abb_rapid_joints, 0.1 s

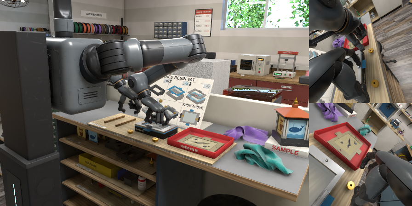R joints 90 49 -100 111 -100 99 -16, 408 -141 89, -1 1 -100, 10 -99 -1, 31, tips 17 14 109, 27 79 110, 6 44 75, -13 40 67. L joints 78 71 -98 141 50 -34 36, 397 19 118, 0 0 -100, -38 92 0, 30, tips 17 -14 109, 27 -79 110, 6 -44 75, -13 -40 66. Torso joints 710. Base. Camera -472 -839 473, 75 61 -24, 63 -77 2
T_ROB_R: MoveAbsJ [89.6,49.1,-99.7,110.7,-100.3,99.2,-16.4], vmax, fine, tool0;
T_ROB_R: g_MoveTo 30.6;
T_ROB_R: Set_thumb [17.4,14.1,108.6];
T_ROB_R: Set_index [26.9,78.6,110.0];
T_ROB_R: Set_middle [5.6,43.9,74.7];
T_ROB_R: Set_ring [-13.1,40.4,66.7];
T_ROB_L: MoveAbsJ [77.9,71.3,-98.0,141.2,49.7,-34.4,35.9], vmax, fine, tool0;
T_ROB_L: g_MoveTo 30.3;
T_ROB_L: Set_thumb [16.7,-14.2,108.5];
T_ROB_L: Set_index [26.9,-78.5,109.6];
T_ROB_L: Set_middle [5.6,-43.5,74.9];
T_ROB_L: Set_ring [-13.1,-40.5,66.2];
Set_torso [709.7];
Set_base [0.0,0.0,0.0];

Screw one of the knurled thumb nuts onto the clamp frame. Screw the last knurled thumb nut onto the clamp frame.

T_ROB_R: MoveAbsJ [90.3,49.7,-100.5,113.9,-103.1,98.2,-19.2], vmax, fine, tool0;
T_ROB_R: g_MoveTo 30.4;
T_ROB_R: Set_thumb [16.7,14.9,108.1];
T_ROB_R: Set_index [26.6,78.2,109.5];
T_ROB_R: Set_middle [5.6,43.8,74.0];
T_ROB_R: Set_ring [-13.2,40.4,66.7];
T_ROB_L: Set_thumb [16.5,-14.5,108.5];
T_ROB_L: Set_index [26.6,-78.1,109.1];
T_ROB_L: Set_middle [5.6,-43.5,74.4];
T_ROB_L: Set_ring [-13.2,-40.6,65.9];
